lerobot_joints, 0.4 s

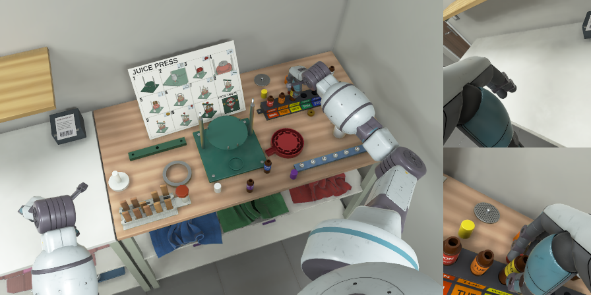R joints -20 57 43 78 42 -60 29, 359 -976 85, 2 -2 -100, 55 -84 2, 18, tips 21 39 153, 34 77 155, 8 78 154. L joints 69 13 -48 86 27 -94 45, 808 -34 291, 0 0 -100, -100 0 0, 119, tips 21 13 152, 30 -130 154, 6 -130 154. Torso joints 568. Base. Camera 157 163 1406, 23 -48 -84, -91 -41 -1
{"right_j1.pos": -20.1, "right_j2.pos": 56.7, "right_j3.pos": 42.7, "right_j4.pos": 78.4, "right_j5.pos": 41.8, "right_j6.pos": -59.6, "right_j7.pos": 28.9, "right_grip.pos": 15, "right_thumb_x.pos": 21.3, "right_thumb_y.pos": 38.9, "right_thumb_z.pos": 152.7, "right_index_x.pos": 33.9, "right_index_y.pos": 77.0, "right_index_z.pos": 154.8, "right_middle_x.pos": 8.4, "right_middle_y.pos": 77.9, "right_middle_z.pos": 154.2, "left_j1.pos": 68.9, "left_j2.pos": 12.6, "left_j3.pos": -48.2, "left_j4.pos": 85.5, "left_j5.pos": 26.7, "left_j6.pos": -93.8, "left_j7.pos": 45.2, "left_grip.pos": 100, "left_thumb_x.pos": 21.4, "left_thumb_y.pos": 13.5, "left_thumb_z.pos": 152.0, "left_index_x.pos": 29.9, "left_index_y.pos": -129.6, "left_index_z.pos": 153.6, "left_middle_x.pos": 5.8, "left_middle_y.pos": -130.1, "left_middle_z.pos": 154.5, "t1.pos": 568.5, "forward.pos": 0.0, "left.pos": 0.0, "turn_left.pos": 0.0}

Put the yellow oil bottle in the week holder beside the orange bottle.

{"right_j1.pos": -19.0, "right_j2.pos": 55.6, "right_j3.pos": 40.6, "right_j4.pos": 77.1, "right_j5.pos": 40.4, "right_j6.pos": -57.0, "right_j7.pos": 29.1, "right_grip.pos": 3, "right_thumb_x.pos": 22.3, "right_thumb_y.pos": 49.4, "right_thumb_z.pos": 149.6, "right_index_x.pos": 32.7, "right_index_y.pos": 71.5, "right_index_z.pos": 153.1, "right_middle_x.pos": 8.2, "right_middle_y.pos": 71.8, "right_middle_z.pos": 152.0, "left_j1.pos": 68.9, "left_j2.pos": 12.7, "left_j3.pos": -48.2, "left_j4.pos": 85.5, "left_j5.pos": 26.7, "left_j6.pos": -93.8, "left_j7.pos": 45.2, "left_grip.pos": 100, "left_thumb_x.pos": 21.3, "left_thumb_y.pos": 13.5, "left_thumb_z.pos": 151.9, "left_index_x.pos": 30.0, "left_index_y.pos": -129.5, "left_index_z.pos": 153.6, "left_middle_x.pos": 5.8, "left_middle_y.pos": -130.1, "left_middle_z.pos": 154.5, "t1.pos": 568.5, "forward.pos": 0.0, "left.pos": 0.1, "turn_left.pos": 0.0}
